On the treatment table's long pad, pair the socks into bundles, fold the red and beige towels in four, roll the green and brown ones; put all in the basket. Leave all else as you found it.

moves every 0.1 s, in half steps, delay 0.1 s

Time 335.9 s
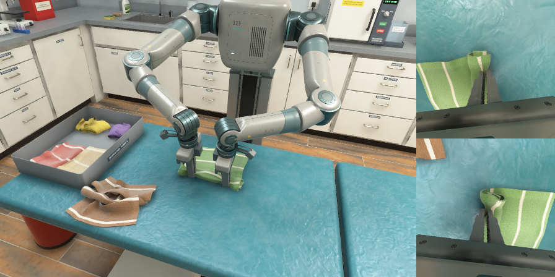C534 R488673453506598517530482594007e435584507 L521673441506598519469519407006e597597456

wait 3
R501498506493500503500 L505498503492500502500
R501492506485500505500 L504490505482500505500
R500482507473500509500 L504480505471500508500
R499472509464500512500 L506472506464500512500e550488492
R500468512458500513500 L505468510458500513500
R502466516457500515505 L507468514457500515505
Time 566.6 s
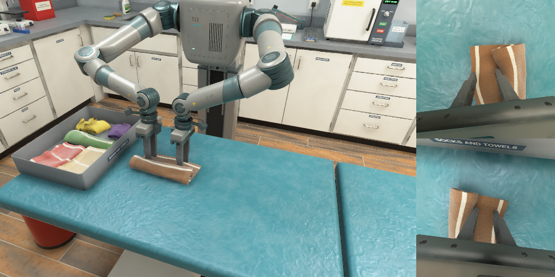C534 R444675478497600491533509594036e379588533 L478675468496600492468491406046e556569463

R502504508
L504502505
hold
hold
R502492508502498501504 L504492505501498498495
R502480511 L506480509
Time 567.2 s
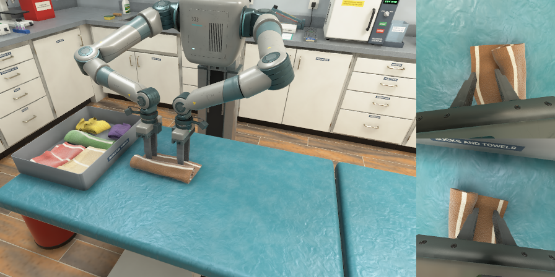C534 R444675479497600492532509594039e379588533 L478674470497600492468491406042e556569463

R504462512503500499500 L505462508504500498500
R505444508506500499500 L503444507507500497500e505462496
R503434499512500496500 L501434498512500496500e502460497
R499434490518500495500 L498432489516500494500e499462497
R495440478523500494500 L495442475522500493500e494472498
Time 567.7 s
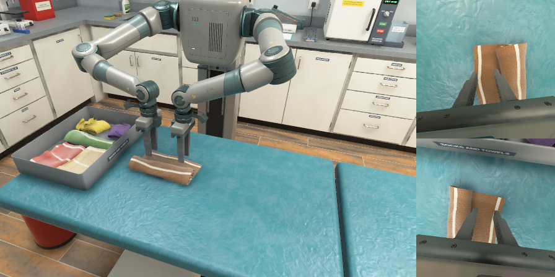C534 R444665480499600497532503595040e378583532 L479665470499600497468497405041e557563462

R493450467526500493500 L492452464524500492500
R491464459527500491500 L490464453527500491500
R489476450530500491500 L487476446530500491500
R487486446531500489500 L486486444532500492500
R486492444531500489500 L484492440533500490500
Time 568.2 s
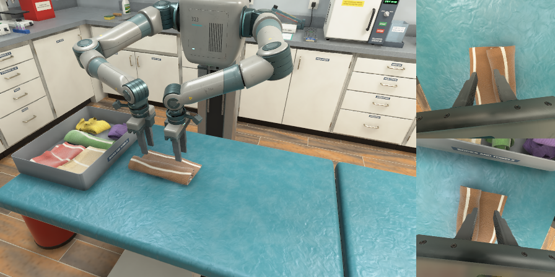C534 R442658471505598517531483593040e385579525 L477658460506599516469517407041e552562463

R486498444530500491500 L484500440530500491500
R487506446527500491500 L485506443527500491500
R489512455523500494500 L487512451523500494500
R491514463518500495500 L490514460518500495500
R494510477511500498500 L495510475512500496500
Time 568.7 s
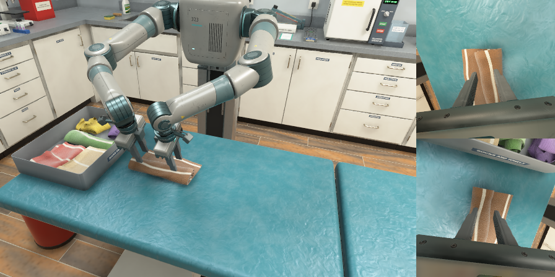C534 R439660461512593535529463588040e401581515 L473660449511593535470537412041e537571466

R497504491506500499500
R498500499
hold
hold
hold
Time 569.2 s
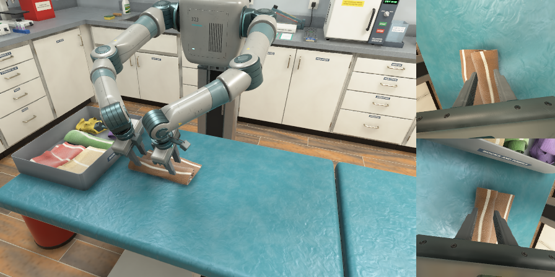C534 R439660459512592537529461587040e404581514 L473660447513592537471539413041e533573467

R499504497 L498504496
R497510493 L497510491
R498520489 L495520485
R497528491 L496528483
R499536494 L498536489
R500538500 L499538497
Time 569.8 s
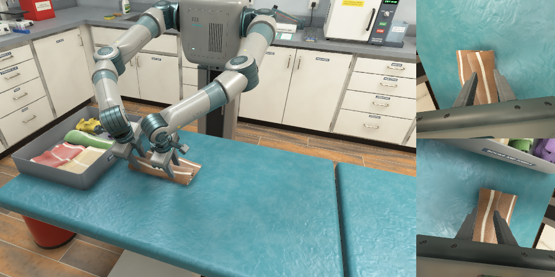C534 R438664457512592538529460587040e408584512 L472664445513592538471540413041e528576470

R501540506 L503540507
R502540511 L504540512e485524512
R505536515 L506534513
R506528513 L506526513
R502516511 L503516509
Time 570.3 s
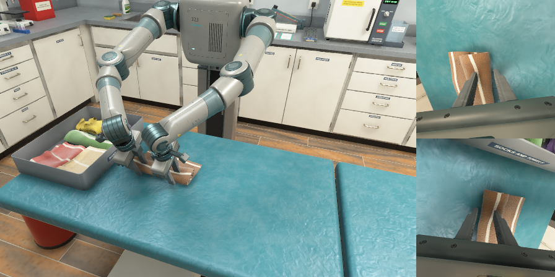C534 R439672458512592537529461587040e410588513 L472672445513592537471539413041e527580471

hold
hold
hold
R501504506500500500495 L502502504500500500495
hold
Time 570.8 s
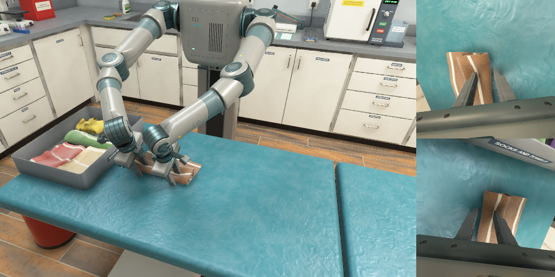C534 R439673458512592537529461587040e410588513 L472673446512592537471539413041e527581471

R501502503500500500495 L502500504500500500495
hold
R499500502500500500495 L502498504500500500495
hold
R499502502499500502495 L502498501500500500495
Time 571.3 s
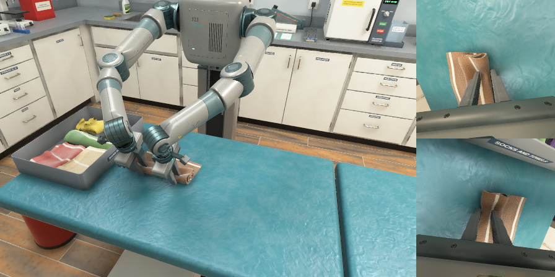C534 R439673459512592538529460587026e410589513 L473673446513592537471539413026e527581471

R501502503
R501502503497500501495 L501498503500500500495
hold
R501502503498500499495 L502500504500500500495
hold
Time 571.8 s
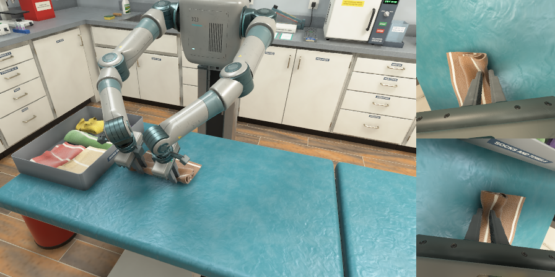C534 R439673459512592537529461587019e410588514 L472673446513592537471540413017e526581471

R498504503500500500495 L503500502499500502497
L502498501
R498506503499500502496 L502498501498500499497
L501498503
hold
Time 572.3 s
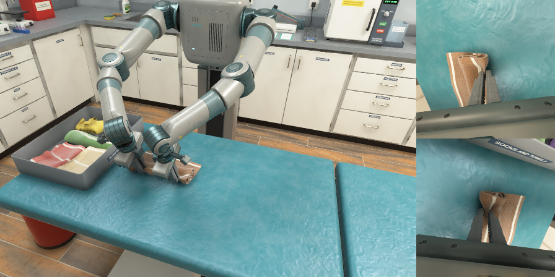C534 R439673458512592537529461587013e410588513 L473673446512592537471539413005e527581471

L501498503500500500500
R500504504500500500497 L501498503500500500497
R498504506500500500505
hold
R497506505500500500505 L502500501500500500505
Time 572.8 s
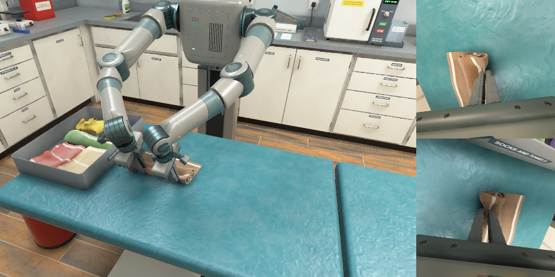C534 R439673458512592537529461587011e410588513 L473673446513592537471539413004e527581471

Re509498497
hold
hold
R500506504499500502500
hold
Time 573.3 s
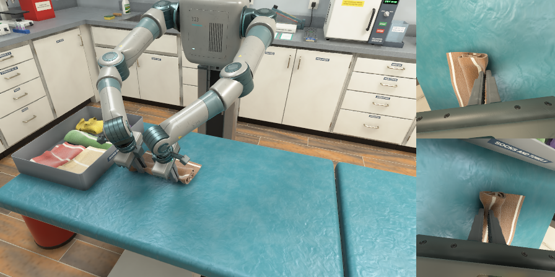C534 R439673458513592537529460587011e410587513 L473673446513592537471539413005e526581471

hold
hold
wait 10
L502496504499500502540
L503492507
L503490509
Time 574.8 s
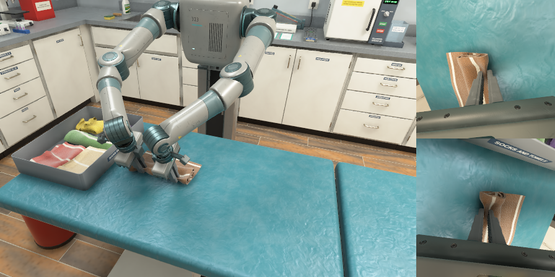C534 R439673458512592537529461587011e410587513 L473673447513592538471540413039e528580471

R498506503500500500505 L503494509500500500500
L503496514
L503498514
L504502512
L503506509
